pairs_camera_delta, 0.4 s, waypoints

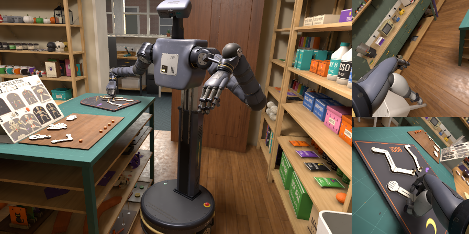R -502 -155 2017, 0 95 30, -2 30 -95, 12, tips 18 28 107, 18 64 108, 7 45 63, -10 43 56, -22 42 51. L 129 -38 932, -2 95 32, 64 -23 74, 96, tips 15 12 123, 21 -106 124, 4 -106 125, -13 -107 122, -28 -104 102. Base. Camera 1382, 3 -95 -32

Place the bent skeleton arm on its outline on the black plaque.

R: position x=+0 y=-25 z=-45 rotation rx=+0.0 ry=-0.8 rz=-0.3 grip=+5 thumb thumb_x=-1 thumb_y=-4 thumb_z=+0 index index_x=-1 index_y=+5 index_z=+0 middle middle_x=+0 middle_y=-1 middle_z=+10 ring ring_x=+0 ring_y=-1 ring_z=+7 little little_x=+1 little_y=-2 little_z=+6 | L: position x=+0 y=+0 z=+0 | base forward=+0 left=+0 turn_left=+0.0
